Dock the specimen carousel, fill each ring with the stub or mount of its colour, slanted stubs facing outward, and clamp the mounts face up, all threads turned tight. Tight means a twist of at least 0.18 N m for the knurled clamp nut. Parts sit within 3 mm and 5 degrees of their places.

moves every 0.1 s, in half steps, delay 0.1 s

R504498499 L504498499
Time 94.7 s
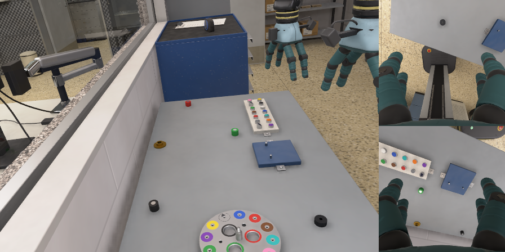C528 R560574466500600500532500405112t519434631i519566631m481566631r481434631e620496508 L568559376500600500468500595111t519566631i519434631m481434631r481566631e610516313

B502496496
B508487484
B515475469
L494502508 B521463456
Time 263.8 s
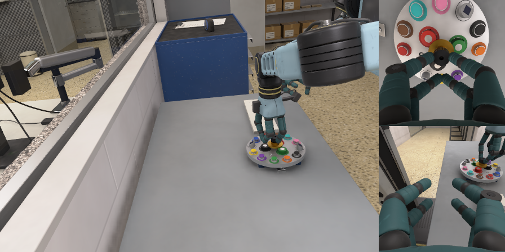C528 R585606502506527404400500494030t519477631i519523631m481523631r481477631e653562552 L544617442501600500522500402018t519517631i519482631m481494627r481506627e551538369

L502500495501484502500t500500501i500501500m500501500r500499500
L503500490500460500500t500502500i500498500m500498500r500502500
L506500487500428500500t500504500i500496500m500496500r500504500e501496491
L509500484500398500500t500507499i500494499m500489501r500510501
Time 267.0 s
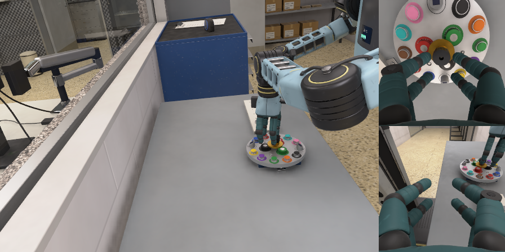C528 R585606502506528404400500494030t519477631i519523631m481523631r481477631e653562552 L544617444500600500466500406030t519523631i519477631m481477631r481523631e554556369

L501498497
hold
hold
L502500499500506500500t500495500i500505500m500504500r500496500
L502500499500510500500
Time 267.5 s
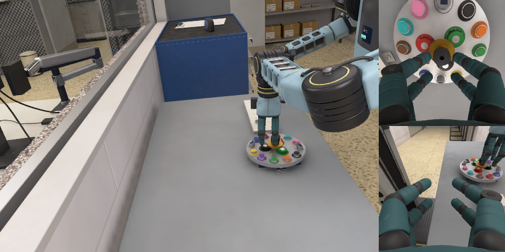C528 R585606502506528404400500494030t519477631i519523631m481523631r481477631e653562552 L544617444500600500474500403030t519523631i519477631m481477631r481523631e554556368

L503500501500516500500i500505500r500496500
L503498503500526500500t500495500i500505500m500504500r500496500
L504498505501544502500i500500499m500504500r500496500
L507498508501566502500t500501500i500499500r500496500
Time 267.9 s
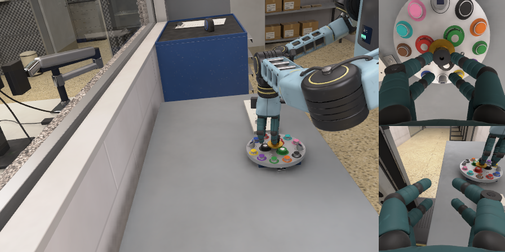C528 R585606502506528404400500494030t519477631i519523631m481523631r481477631e653562552 L544617444500600500466500406022t519519631i519481631m481481631r481519631e554556369

L510500511500594500500t500496499i500507498m500504499r500495499
L515500514500616500500t500489495i500519493m500514494r500486494
L519500512500630500500t500481492i500529487m500523488r500477488
L522498509500636500500t500480491i500529486m500523488r500478488
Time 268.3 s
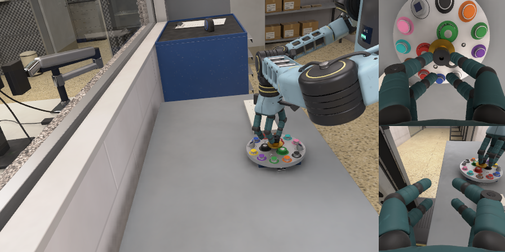C528 R585606502506528404400500494030t519477631i519523631m481523631r481477631e653562552 L545617446500600500425500434020t519518631i519481631m481487630r481513630e553554371

L525498504500638500500i500530486m500516492
L525498499500638500500
L526498495500638500500
L524498489500638500500r500485492
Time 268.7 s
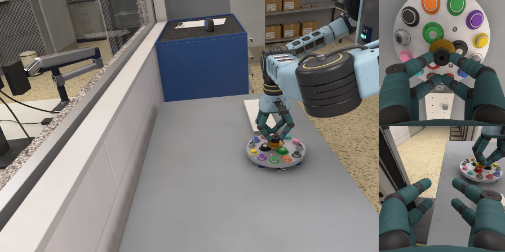C528 R585606502506528404400500494030t519477631i519523631m481523631r481477631e653562552 L549617448500600500400500510018t519517630i519483631m481495626r481505626e552551372

L521498486500638500500
L517498483500636500500
L514498480500636500500
L511498477500638500500
